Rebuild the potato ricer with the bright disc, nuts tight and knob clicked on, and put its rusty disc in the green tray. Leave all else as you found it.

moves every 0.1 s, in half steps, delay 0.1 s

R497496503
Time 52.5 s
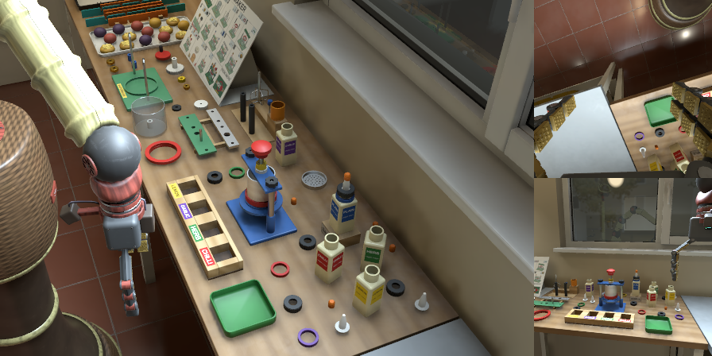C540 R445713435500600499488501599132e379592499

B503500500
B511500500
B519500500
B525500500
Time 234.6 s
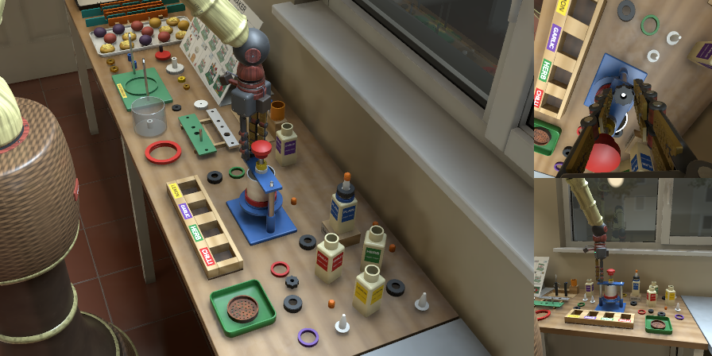C540 R493741568501600500544500590033e415601559

R499496499500436500500
R499496499500474500500
R499496499500492500500
R499496499500504500500
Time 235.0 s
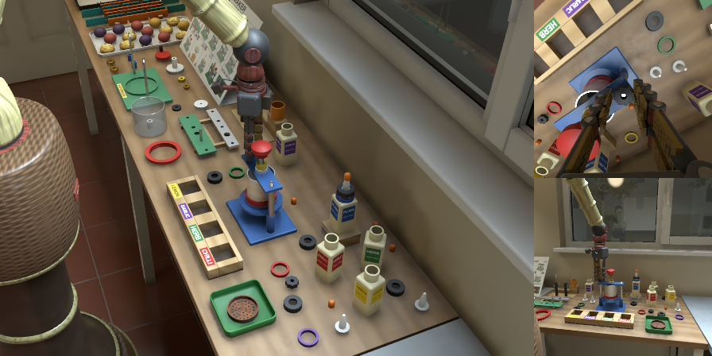C540 R493741568501600499515500599030e415601559

R497496497500544500500
R497496497501588499500
R497496497501608499500
R497496497500610500500
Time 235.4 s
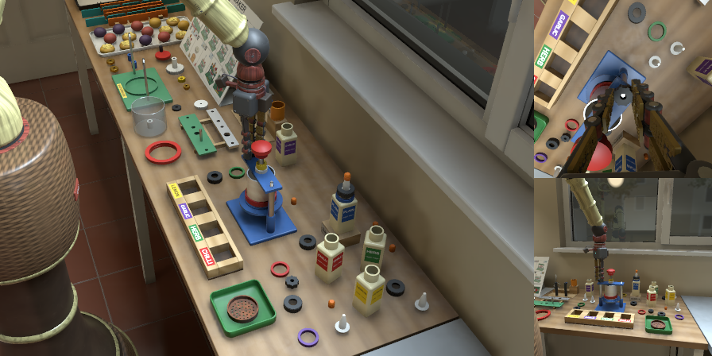C540 R493741568501600500564500577026e415601559

R499496496500610500500
R499496496500612500500
R499496496500612500500
R499496496500602500510
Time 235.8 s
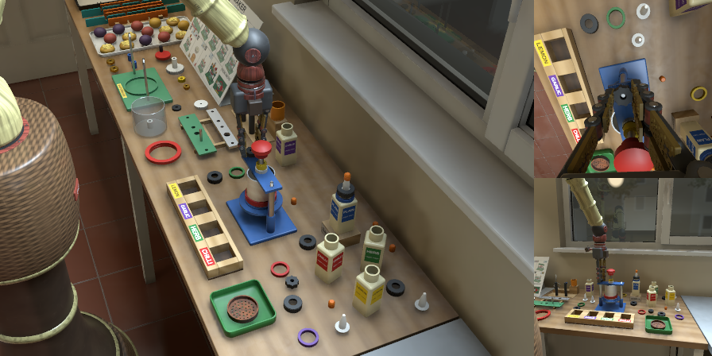C540 R493741568501600500600499504025e415601559

R499496496500562500507
R499496496500512500500
R499496496500456500500
R499498499500414500500
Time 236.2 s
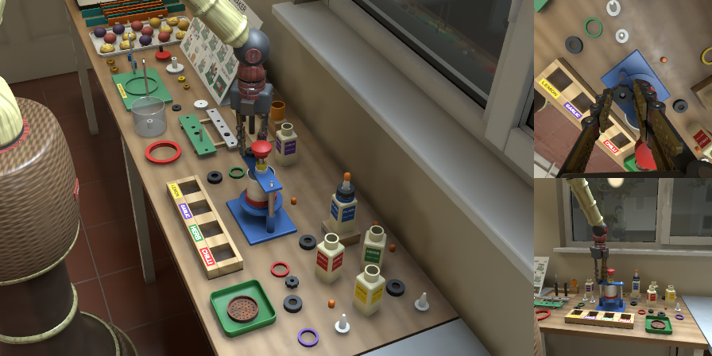C540 R493741568500600500600500491033e416601559

R497498500500396500500
R497496500500392500500
R497496497500392500500
R497496497500392500500
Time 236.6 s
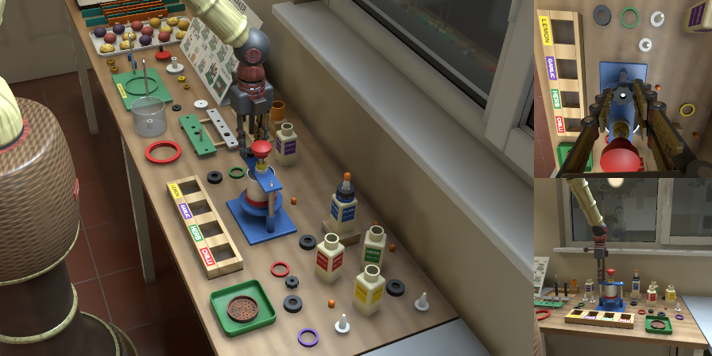C540 R493741568501600499576500565033e415601559

R497498497500394500500
R499496499500400500489
R499496499500434500500
R499496499500472500500
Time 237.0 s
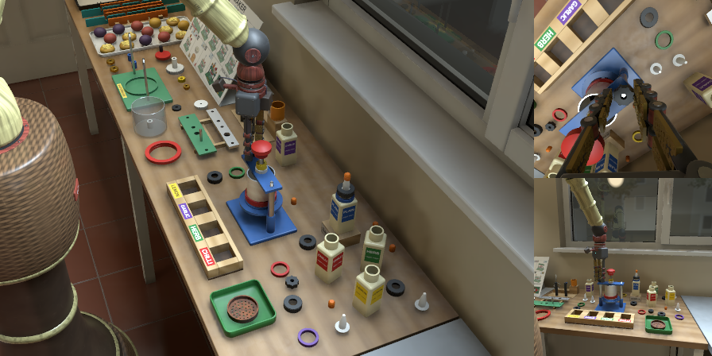C540 R493741568501600499518500598033e415601559

R497498497500492500500
hold
hold
hold
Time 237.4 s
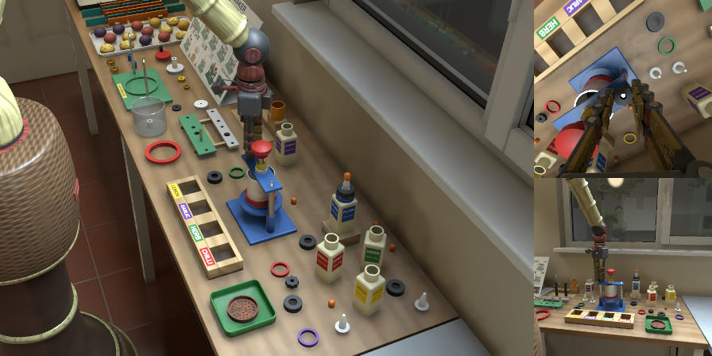C540 R493741568501600499514501599026e415601559

hold
hold
R497496497501546499500
R497496497501592499500
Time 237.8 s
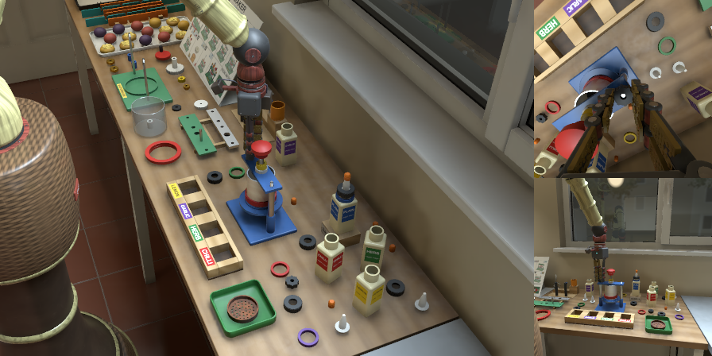C540 R493741568501600499527500596026e415601559

R497496497500610500500
R497496497500610500500
R499496496500610500500
R499496496500610500500
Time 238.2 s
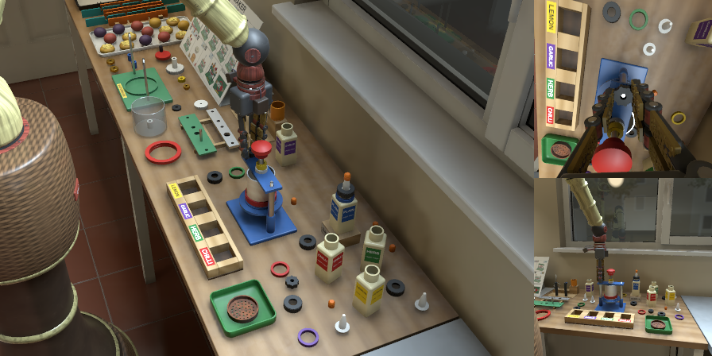C540 R493741568501600499589500545025e415601559

R499496496501612499500
R499496496500604500510
R499496496500562500507
R499496496499512499500
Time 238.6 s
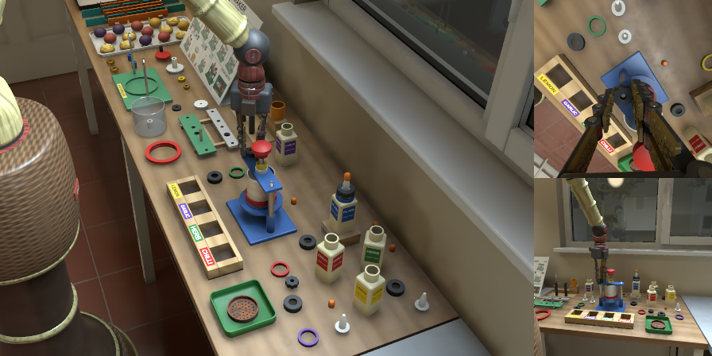C540 R493741568500600500597500478026e416601559

R499496496499456499500
R499496499500412500500
R497496500500394500500
R499496499500392500500
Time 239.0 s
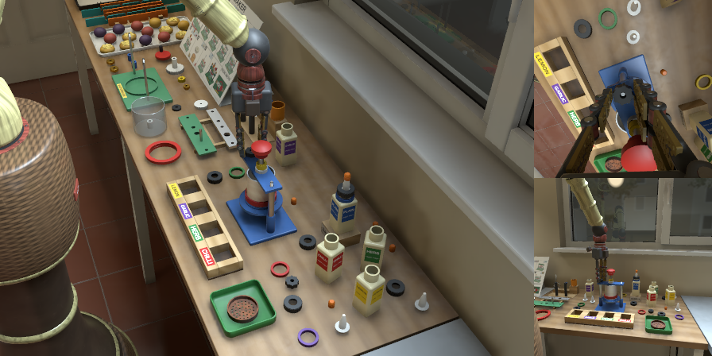C540 R493741568501600499595499530033e415601559

R499496499500394500500
R497498497501394501500
R497498497501394501500
R497496497500400500486
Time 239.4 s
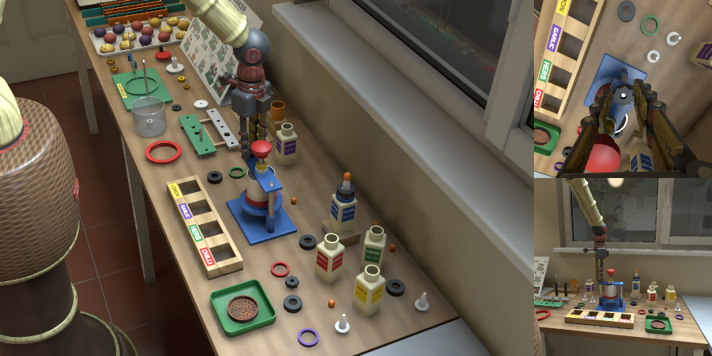C540 R493741568500600500544500590033e416601559

R499496499500436500500
R499496499500474500500
R499498499500492500500
R497496497501504499500
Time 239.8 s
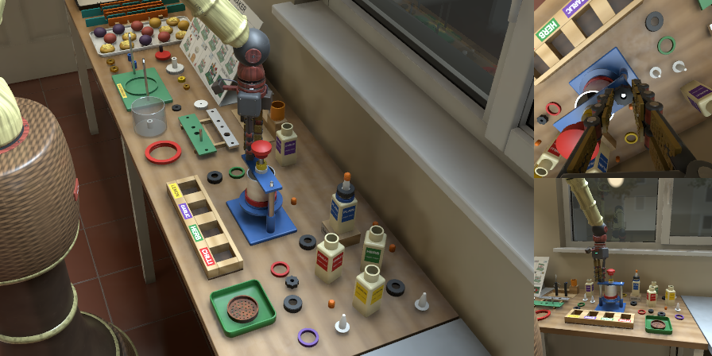C540 R493741568500600500515500599026e416601559

R497496497501544499500
R497496497500588500492
R497496497500608500500
R499496499500610500500
